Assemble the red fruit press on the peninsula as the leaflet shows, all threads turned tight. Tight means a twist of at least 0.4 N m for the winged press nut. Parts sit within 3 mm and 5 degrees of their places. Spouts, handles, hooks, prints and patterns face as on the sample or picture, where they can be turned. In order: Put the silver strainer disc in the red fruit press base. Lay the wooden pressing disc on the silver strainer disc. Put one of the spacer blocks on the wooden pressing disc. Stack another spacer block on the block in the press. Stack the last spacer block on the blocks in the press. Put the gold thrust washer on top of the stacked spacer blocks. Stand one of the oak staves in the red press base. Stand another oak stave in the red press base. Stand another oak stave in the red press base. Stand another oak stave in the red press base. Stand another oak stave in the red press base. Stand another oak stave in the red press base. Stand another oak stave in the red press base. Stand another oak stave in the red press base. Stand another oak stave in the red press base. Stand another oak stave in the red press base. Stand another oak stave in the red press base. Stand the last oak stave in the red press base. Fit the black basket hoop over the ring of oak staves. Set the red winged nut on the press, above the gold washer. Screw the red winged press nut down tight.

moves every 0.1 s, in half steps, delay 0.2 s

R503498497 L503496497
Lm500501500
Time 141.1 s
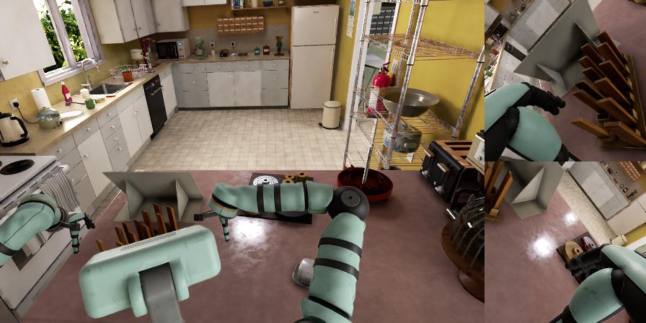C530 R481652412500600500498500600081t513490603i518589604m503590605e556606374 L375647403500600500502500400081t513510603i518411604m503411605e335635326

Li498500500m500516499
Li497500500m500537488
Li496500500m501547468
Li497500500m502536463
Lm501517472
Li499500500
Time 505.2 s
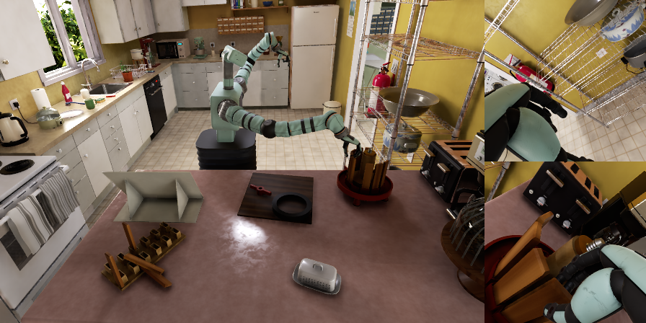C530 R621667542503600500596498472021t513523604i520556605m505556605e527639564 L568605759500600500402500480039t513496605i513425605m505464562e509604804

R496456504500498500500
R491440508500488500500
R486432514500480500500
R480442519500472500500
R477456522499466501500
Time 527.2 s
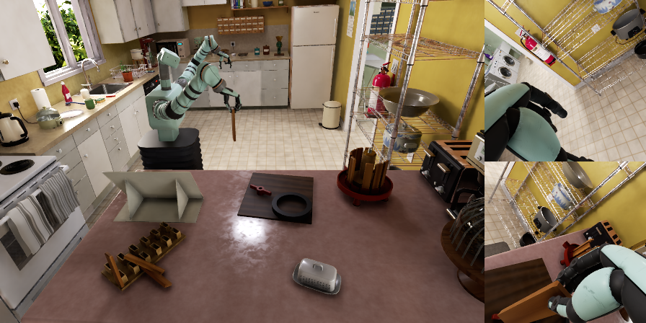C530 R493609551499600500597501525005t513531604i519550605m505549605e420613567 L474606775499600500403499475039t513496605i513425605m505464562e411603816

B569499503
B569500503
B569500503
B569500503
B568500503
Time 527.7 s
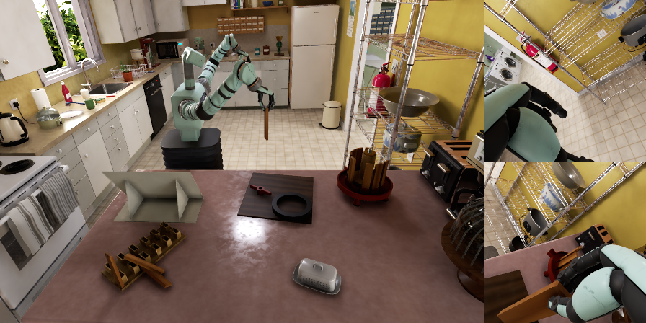C530 R531608552500600499597500526005t513531604i519550605m505549605e458613564 L510605775500600500403500474039t513496605i513425605m505464562e447603815

B566500503
B565499503
B563499504
B561500504
B559500503
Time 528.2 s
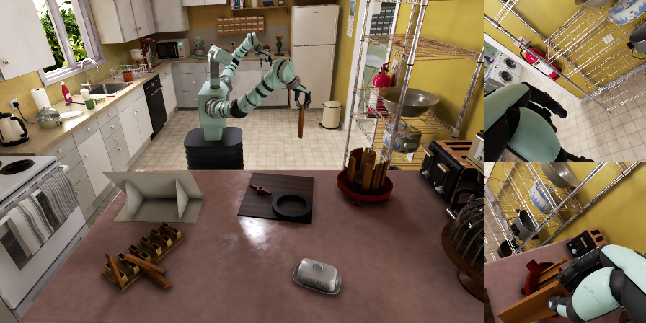C530 R569608551500600500596500527005t513531604i519550605m505549605e495613563 L546605774500600500404500473039t513496605i513425605m505464562e483603813

B557499503
B554499503
L496496490 B551499503
B549499502
B545499502
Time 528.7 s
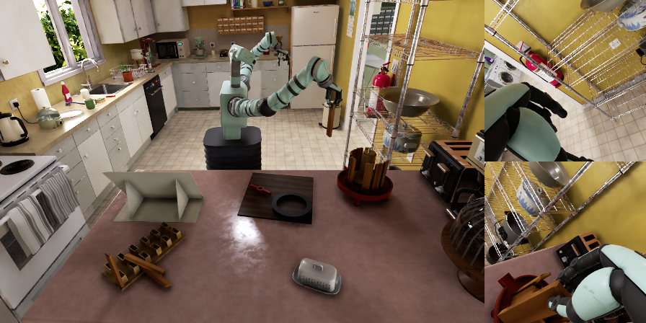C530 R601608551500600500596500528005t513531604i519550605m505549605e528613563 L576605774500600500404500472039t513496605i513425605m505464562e514602812

B542500502
B539500502
B535500501
B531500501
L495496489 B528500501
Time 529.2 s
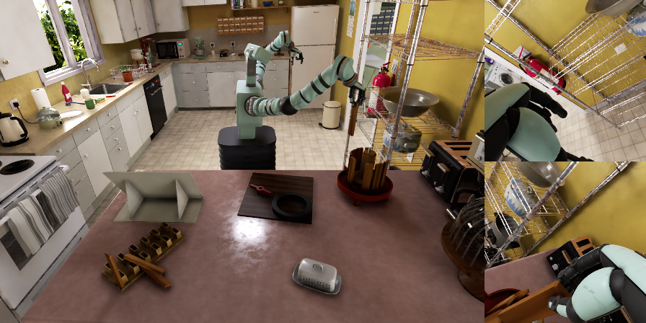C530 R625608551500600500596500528005t513531604i519550605m505549605e552613563 L598605774500600500404500471039t513496605i513425605m505464562e536602812

B524499501
R499504493 B520500501
B516500500
B512500500
B507500500
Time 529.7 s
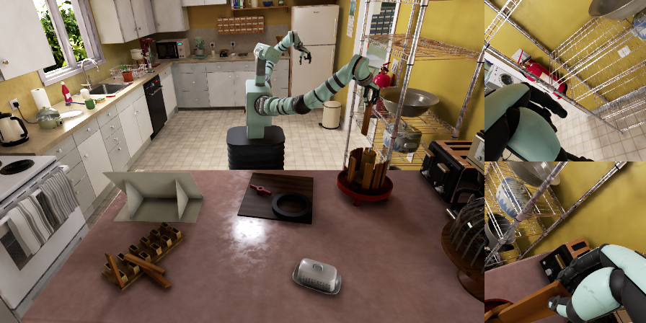C530 R638608551500600500596500529005t513531604i519550605m505549605e566613563 L610605774500600500404500471039t513496605i513425605m505464562e550602811

hold
L495496491
hold
hold
hold
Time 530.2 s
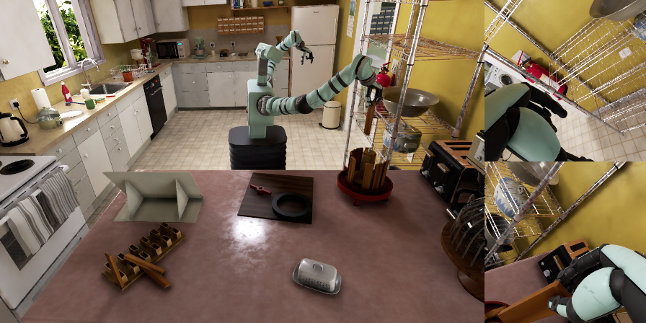C530 R639608551500600500596500529005t513531604i519550605m505549605e568613563 L611605774500600500404500471039t513496605i513425605m505464562e552602811

hold
hold
hold
hold
hold
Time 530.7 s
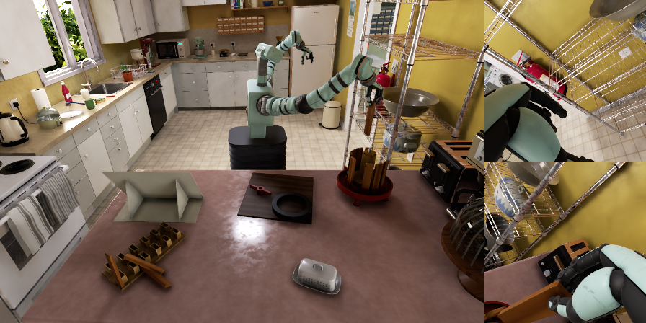C530 R639608551500600500596500529005t513531604i519550605m505549605e568613563 L612605774500600500404500471039t513496605i513425605m505464562e552602811

hold
Re496490501
Re486480500
Rt501514495i499491497m500490496e480476500
Re479474501
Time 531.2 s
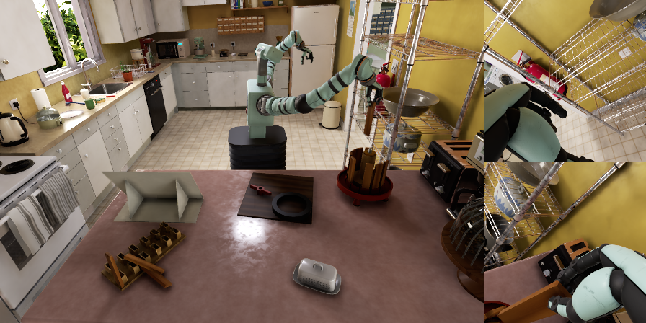C530 R639608551500600500596500529005t513531604i519550605m505549605e566611563 L612605774500600500404500471039t513496605i513425605m505464562e552602811

R499502496e483474502
Re486476502
Ri499494497m498492495e487476504
Re486474505
Rt501514495i499494498m499492496
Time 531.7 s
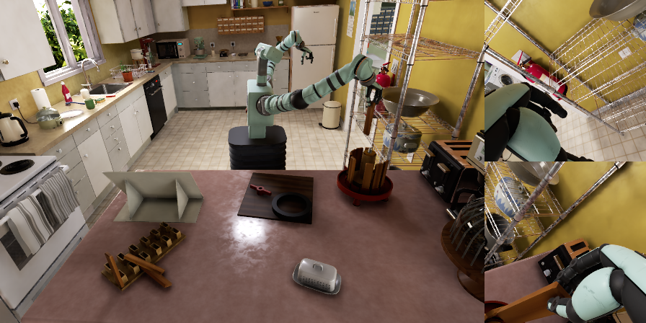C530 R639608551500600500596500529006t513530604i520548605m506548605e561605563 L612605774500600500404500471039t513496605i513425605m505464562e552602811

Rt501515494e494484506
Rt501516494i499493497
hold
hold
R489496477m499491495
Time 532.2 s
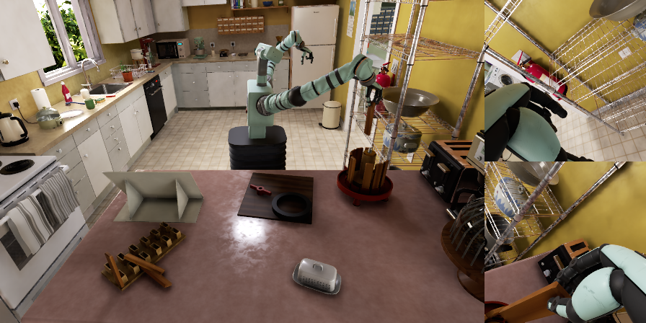C530 R639608551500600500596500529006t513530604i520549604m505548605e560603563 L612605774500600500404500471039t513496605i513425605m505464562e552602811

R480492459500502500500
R476494446500510500500
R476500440500518500500
R481512451500526500500
R489522466500534500500
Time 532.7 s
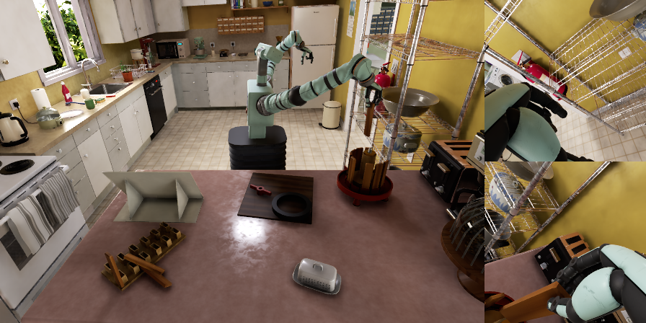C530 R634607542501600500598499522005t513530604i520549604m505548604e559603563 L612605774500600500404500471039t513496605i513425605m505464562e552602811

R494524473500538500500
R496524476500536500500
R496526476500536500500
R496528476500536500500
R496528476500536500500
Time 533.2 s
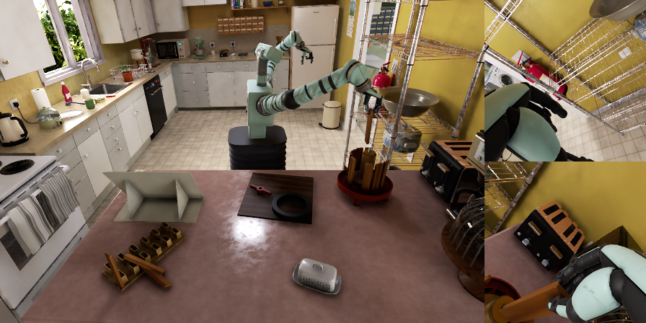C530 R632613535500600499599500487005t513530604i520549604m505548604e551606559 L612605774500600500404500471039t513496605i513425605m505464562e552602811

R496526476500536500500
R495526477501536501500
R493528479501536501500
R492528480500536500500
R491528481500536500500
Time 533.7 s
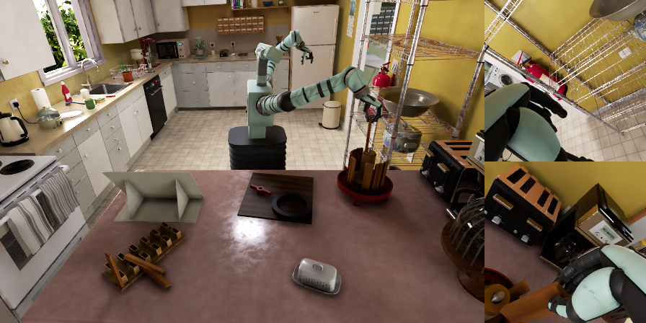C530 R631620530500600500589500454005t513530604i520549604m505548604e546607557 L612605774500600500404500471039t513496605i513425605m505464562e552602811

R491526481500536500500
R490528484500536500500
R489528486500536500500
R489528486500536500500
R488528487501536501500
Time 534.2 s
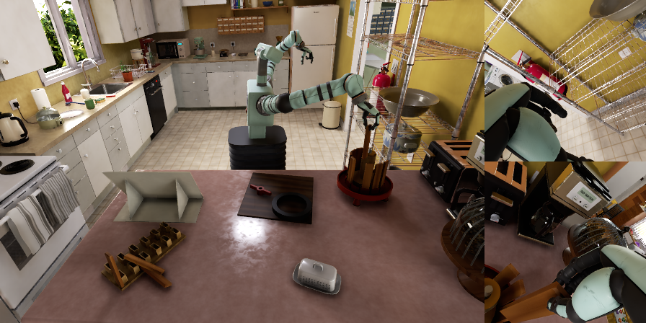C530 R629627526500600499567499426005t513530604i520549604m505548604e544609557 L612605774500600500404500471039t513496605i513425605m505464562e552602811

R486530488503536500500
R486530488500536500500
R485528490500538500500
R485528493500538500500
R485530493501536501500
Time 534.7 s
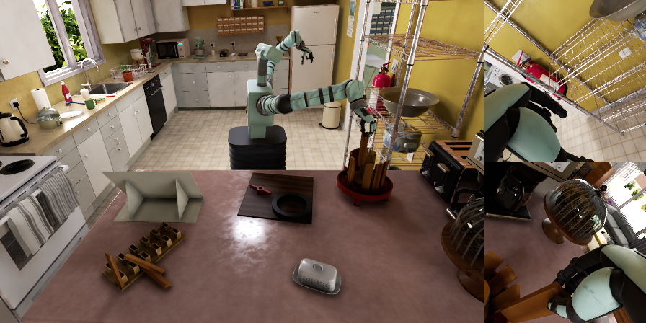C530 R625634524500600499537499407005t513530604i520549604m505548604e544609556 L612605774500600500404500471039t513496605i513425605m505464562e552602811

R485530493501536501500
R483530494501536499500t502517494i498493498m500492496
R483530494501536499500
R482530493501536501500
R482530495501536501500e515492505
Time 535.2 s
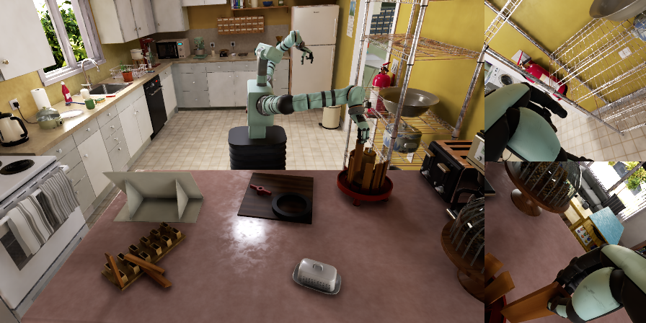C530 R621641523500600500503500400006t513530604i520549605m505548604e546610556 L612605774500600500404500471039t513496605i513425605m505464562e552602811

R482530495500538500500
R483530494500538500500
R485532493500536500500t501515494
R487530493500536500500
R492530491503538500500
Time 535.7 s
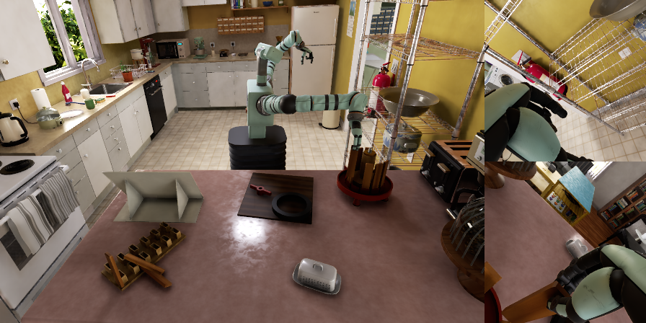C530 R616649523499600499468499405006t513530604i520549605m506548604e550610557 L612605774500600500404500471039t513496605i513425605m505464562e552602811

R497530491503536500500
R506528489500536500500
R520526483500538500500
R532522481500536500500
R536518480500530500500
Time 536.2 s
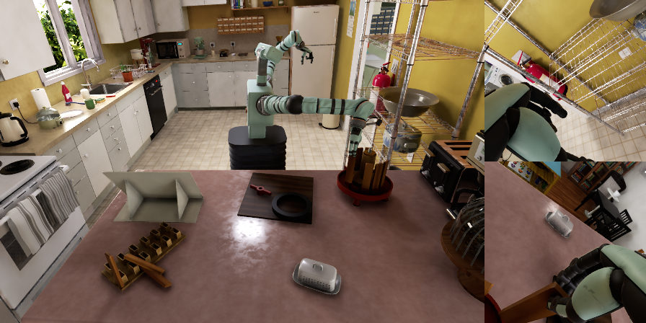C530 R617655521499600500437500422006t513530604i520549605m506548604e561612560 L612605774500600500404500471039t513496605i513425605m505464562e552602811

R532514481500522500500
R520510486499512499500
hold
hold
hold
